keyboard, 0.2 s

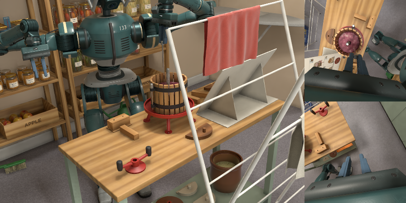R -498 486 1368, 18 91 -37, -90 0 -44, 26. L 29 390 1465, -11 99 -10, -70 0 71, 12. Base. Camera 768, -2 42 91, 100 5 0

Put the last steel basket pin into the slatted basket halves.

L> d44 w13 e2 x12
